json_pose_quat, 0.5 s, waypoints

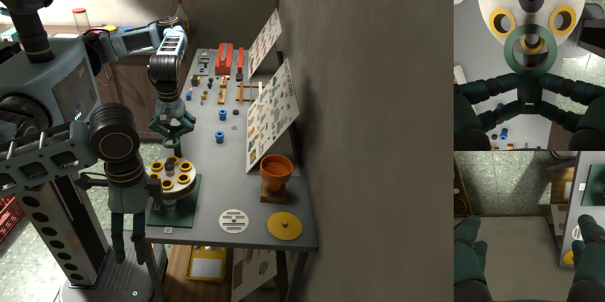R 404 -401 1147, 0 0 -100, 0 100 0, 112, tips 19 -66 131, 19 66 131, -19 66 131, -19 -66 131. L 383 -9 1066, 0 -1 -100, -100 0 0, 17, tips 19 17 107, 19 -16 107, -19 -16 107, -19 17 107. Base. Camera 588 -749 1631, -5 77 -64, 100 6 0
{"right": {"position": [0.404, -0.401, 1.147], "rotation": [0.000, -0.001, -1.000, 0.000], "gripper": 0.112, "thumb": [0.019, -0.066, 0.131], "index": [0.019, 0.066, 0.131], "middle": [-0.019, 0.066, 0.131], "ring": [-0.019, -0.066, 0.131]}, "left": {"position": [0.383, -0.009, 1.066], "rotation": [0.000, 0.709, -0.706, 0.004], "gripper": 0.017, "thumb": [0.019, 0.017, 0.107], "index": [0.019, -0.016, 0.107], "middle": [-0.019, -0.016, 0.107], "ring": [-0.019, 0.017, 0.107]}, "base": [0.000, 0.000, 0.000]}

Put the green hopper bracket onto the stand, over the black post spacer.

{"left": {"position": [0.382, -0.009, 1.061], "rotation": [-0.003, 0.708, -0.706, 0.001], "gripper": 0.002, "thumb": [0.019, 0.008, 0.101], "index": [0.019, -0.002, 0.096], "middle": [-0.019, -0.003, 0.096], "ring": [-0.019, 0.003, 0.096]}}
